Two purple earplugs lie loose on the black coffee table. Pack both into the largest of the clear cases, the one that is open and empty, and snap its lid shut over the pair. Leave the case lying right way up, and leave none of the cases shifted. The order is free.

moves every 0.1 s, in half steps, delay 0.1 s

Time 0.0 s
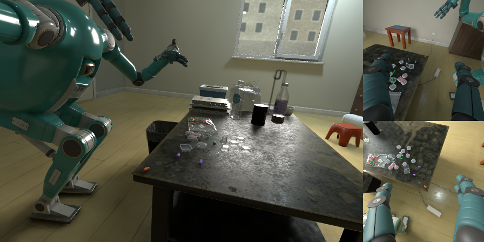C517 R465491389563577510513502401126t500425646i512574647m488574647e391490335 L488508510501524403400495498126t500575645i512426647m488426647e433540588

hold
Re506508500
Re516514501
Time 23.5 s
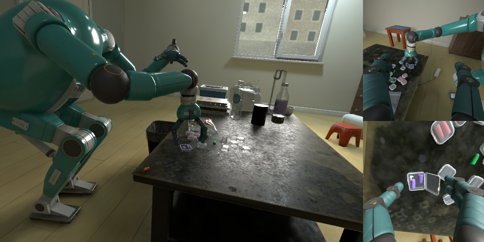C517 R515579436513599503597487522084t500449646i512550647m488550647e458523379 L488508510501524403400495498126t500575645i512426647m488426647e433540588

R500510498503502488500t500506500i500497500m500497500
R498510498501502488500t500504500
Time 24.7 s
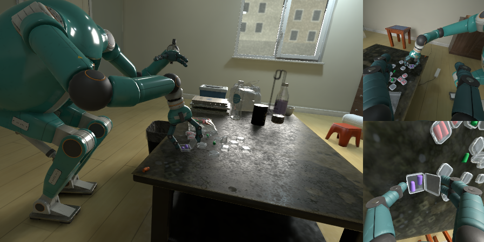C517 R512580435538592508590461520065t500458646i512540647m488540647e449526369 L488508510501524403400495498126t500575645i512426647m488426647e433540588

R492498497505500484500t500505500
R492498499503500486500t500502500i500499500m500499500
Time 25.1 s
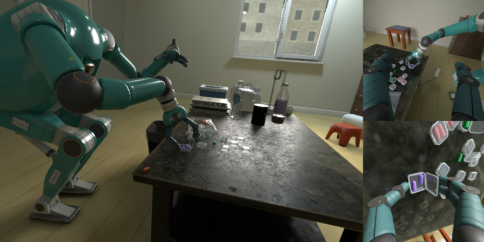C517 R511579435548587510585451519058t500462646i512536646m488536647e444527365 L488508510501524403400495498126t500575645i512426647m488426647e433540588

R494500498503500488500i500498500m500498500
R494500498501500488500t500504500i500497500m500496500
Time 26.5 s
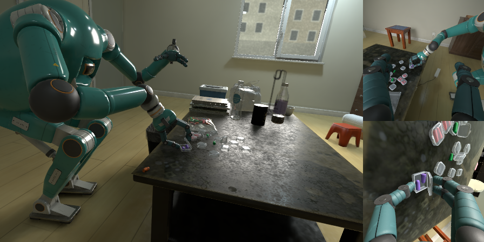C517 R507580434565575514573434516033t500476645i512525647m488525646e435531360 L488508510501524403400495498126t500575645i512426647m488426647e433540588

R496504500t500504499i500497499m500497499
R496502498t500501500i500499500m500499500
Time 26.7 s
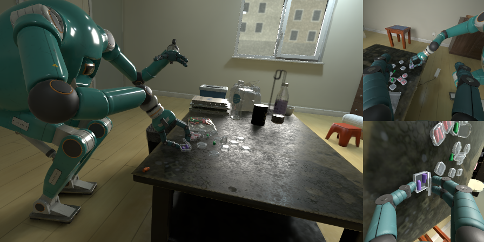C517 R507580434565575514573433516029t500478645i512523646m488523646e434531360 L488508510501524403400495498126t500575645i512426647m488426647e433540588

R498496498499500510500t500503500i500498500m500498500
R500490498495500520500i500498501m500498501
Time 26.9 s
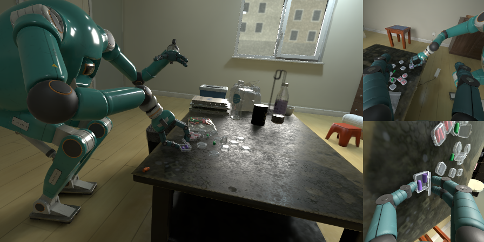C517 R507580434563576514575436517028t500478645i512523646m488523646e435531360 L488508510501524403400495498126t500575645i512426647m488426647e433540588

R502488500494500528500t500501500i500499500m500499500
R500490500492500535500t500504499i500497499m500497499
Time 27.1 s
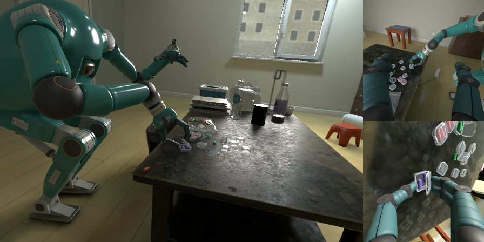C517 R506579434555583512581444518026t500479645i512522647m488522647e439528361 L488508510501524403400495498126t500575645i512426647m488426647e433540588

R500488500492500537500t500501500i500499500m500499500
R500488500492500537500t500503499i500497499m500497499
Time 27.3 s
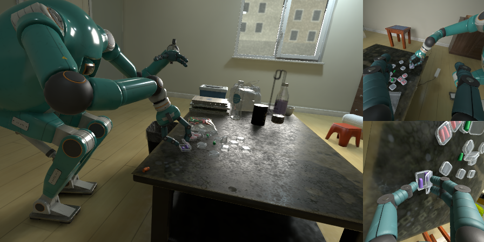C517 R506578434543590509588456519023t500481645i512521646m488521646e444525364 L488508510501524403400495498126t500575645i512426647m488426647e433540588

R500490500492500533500t500498501i500499501m500499501
R500492500492500529500t500501500i500499500m500499500
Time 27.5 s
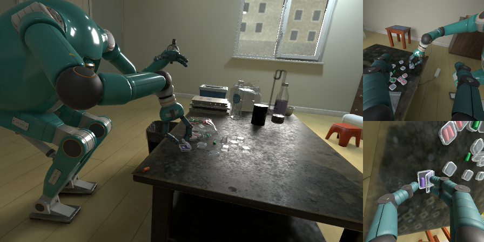C517 R506577434529596506593471521022t500481645i512520646m488520646e448523366 L488508510501524403400495498126t500575645i512426647m488426647e433540588

R500494502495500518500t500503500i500498500m500498500
Rt500499500i500499500m500500501
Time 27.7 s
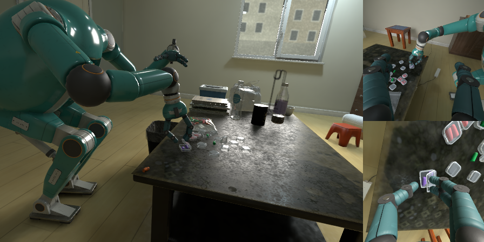C517 R506576434524597505595476521021t500482645i512519646m488519646e451522369 L488508510501524403400495498126t500575645i512426647m488426647e433540588

Ri500500501
Ri500501500m500501500
hold
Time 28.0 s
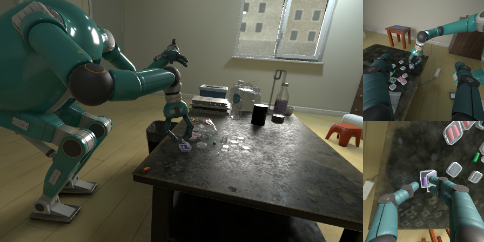C517 R506576434523597505595476521023t500480645i512519646m488520646e451522369 L488508510501524403400495498126t500575645i512426647m488426647e433540588

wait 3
R504496498500498500500
R506496498500496500500
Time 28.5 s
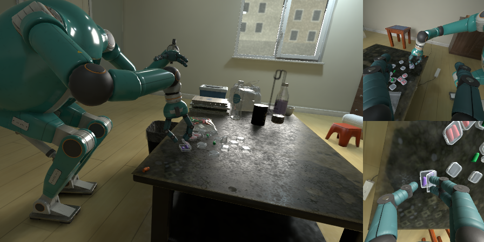C517 R506576434523597505595476522023t500480645i512519646m488520646e451522369 L488508510501524403400495498126t500575645i512426647m488426647e433540588

R498502496500496500500
R486512495
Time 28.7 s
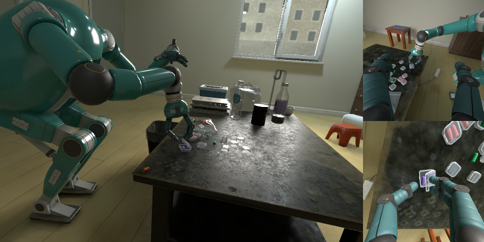C517 R506576434523597505594476523023t500480645i512520646m488520646e451522368 L488508510501524403400495498126t500575645i512426647m488426647e433540588

R482518495
R486520497
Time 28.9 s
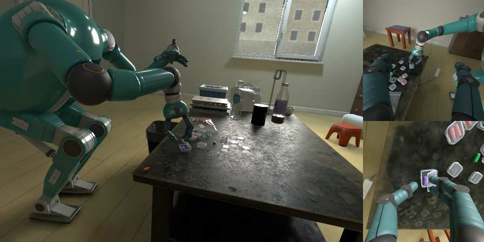C517 R504577433523597505594476523023t500480645i512520646m488520646e450522367 L488508510501524403400495498126t500575645i512426647m488426647e433540588

R492522499
R498520500
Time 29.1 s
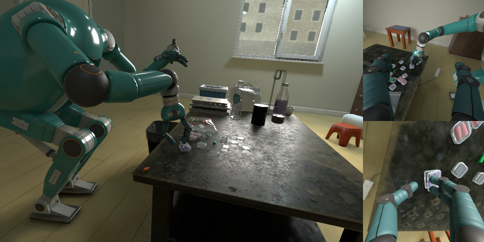C517 R503580433523597505594476523023t500480645i512520646m488520646e449523367 L488508510501524403400495498126t500575645i512426647m488426647e433540588

R500520500e494514504
R498522500e492516504
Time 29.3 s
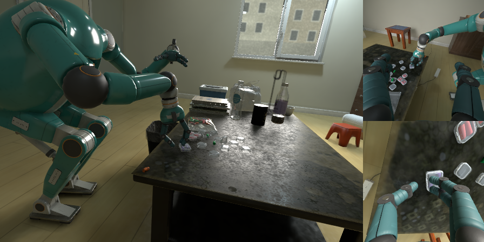C517 R503581433524597505594475523023t500480645i512519646m488519646e448524367 L488508510501524403400495498126t500575645i512426647m488426647e433540588

R496524500i500500501m500500501
R496526498
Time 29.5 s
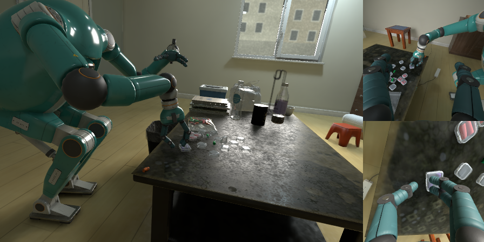C517 R504582433525597506594474523023t500480645i512519646m488519645e448525368 L488508510501524403400495498126t500575645i512426647m488426647e433540588

Rm500501502
R494522498
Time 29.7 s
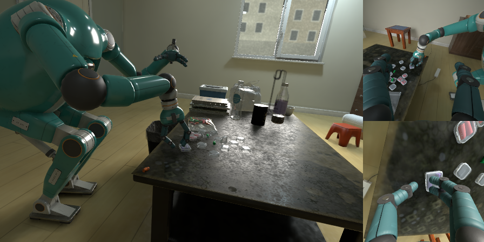C517 R504582433526596506594474523022t500480645i512519646m488518645e447525367 L488508511501524403400495498126t500575645i512426647m488426647e433540588

R494514498i500500502
R494504498i500500502m500502503
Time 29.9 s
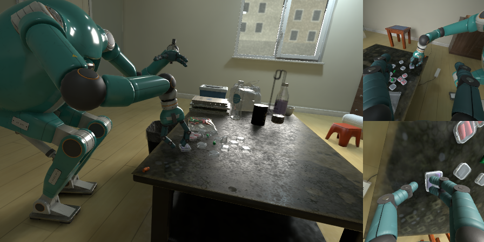C517 R503582433525597506594474523023t500480645i512520646m488519646e448525367 L488508510501524403400495498126t500575645i512426647m488426647e433540588

R498500500
R502498502
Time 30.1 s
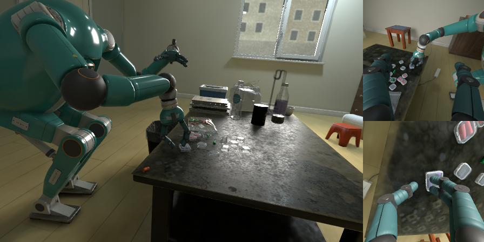C517 R503581433524597506594475523024t500480645i512521647m488520647e448525367 L488508510501524403400495498126t500575645i512426647m488426647e433540588

R502488502
R498474500502500498500t500496500i500503499m500504500
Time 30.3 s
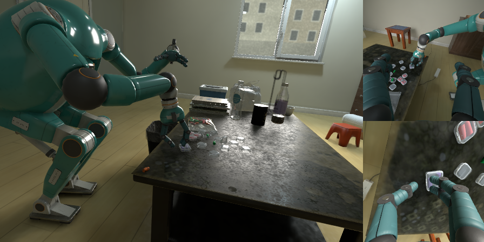C517 R503581433524597505594476523023t500480645i512520648m488520648e449524368 L488508510501524403400495498126t500575645i512426647m488426647e433540588

R490458499503500490500t500490501i500510499m500510499
R482448497503500484500m500509498
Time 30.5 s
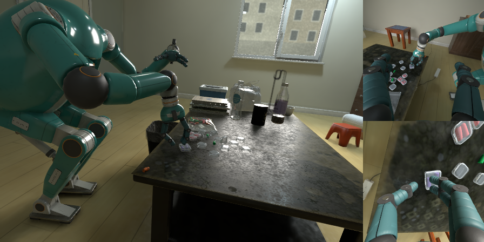C517 R502576433527596507593472523030t500476645i512523647m488523648e448523366 L488508510501524403400495498126t500575645i512426647m488426647e433540588

R476444496502500476500m500506499
R474446494504500474500t500497500
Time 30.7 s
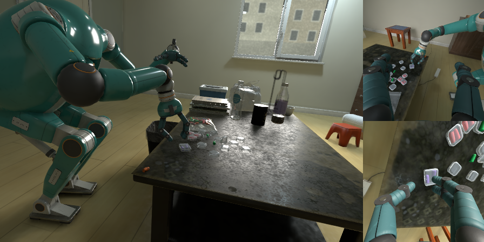C517 R501571433533594507591466523040t500471646i512528647m488528647e445520362 L488508510501524403400495498126t500575645i512426647m488426647e433540588

R480460495505500480500
R488474497503500488500
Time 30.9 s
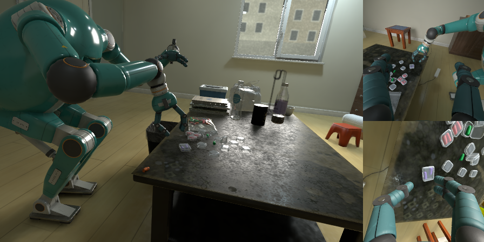C517 R498565432542590509588457522043t500470646i512529647m488529647e443518359 L488508510501524403400495498126t500575645i512426647m488426647e433540588

R494488498502500494500
hold
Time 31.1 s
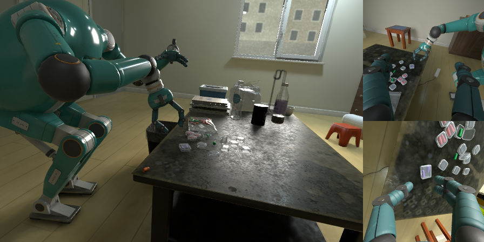C517 R497563432545589510586454522043t500469646i512530647m488529647e442518358 L488508510501524403400495498126t500575645i512426647m488426647e433540588

hold
hold
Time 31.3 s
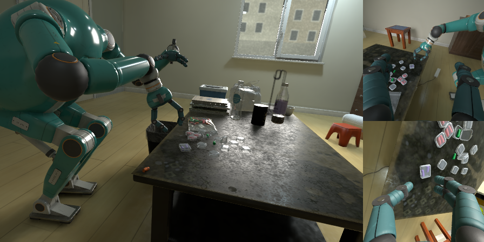C517 R497563432546588510586453522043t500469646i512530647m488529647e442518358 L488508510501524403400495498126t500575645i512426647m488426647e433540588

hold
hold
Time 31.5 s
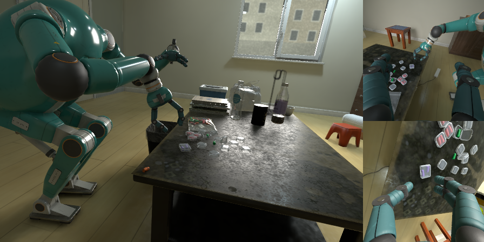C517 R497563432546588510586453522043t500469646i512530647m488529647e442518358 L488508510501524403400495498126t500575645i512426647m488426647e433540588

hold
hold
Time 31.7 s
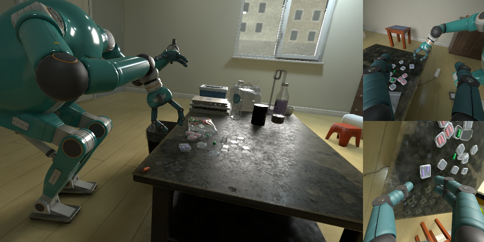C517 R497563432546588510586453522043t500469646i512530647m488529647e442518358 L488508510501524403400495498126t500575645i512426647m488426647e433540588

hold
hold
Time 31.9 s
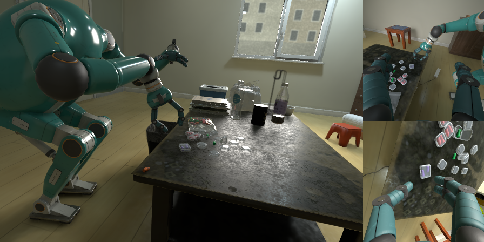C517 R497563432546588510586453522043t500469646i512530647m488529647e442518358 L488508510501524403400495498126t500575645i512426647m488426647e433540588

done
